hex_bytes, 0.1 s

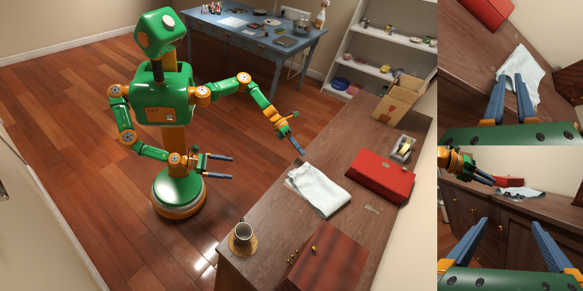R 80 724 563, 99 11 -6, -6 0 -100, 80. L 396 697 636, 58 38 -72, -30 -72 -62, 16. Camera 1554, 3 72 69, 100 -5 0

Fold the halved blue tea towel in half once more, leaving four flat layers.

80080080080080080000081680B81180E7DE8E9CD3
